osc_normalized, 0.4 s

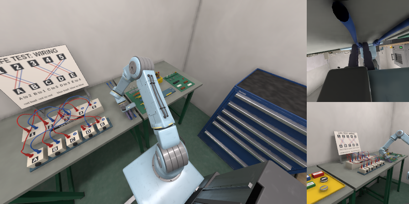R 444 26 864, -71 1 -71, -2 -100 0, 11. Base. Camera 3 137 1497, 54 -40 -74, -60 -80 0

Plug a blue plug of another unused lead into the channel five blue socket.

[-0.022, 0.001, 0.128, 0.000, 0.000, 0.000, 1.00, 0.000, 0.000, 0.000]
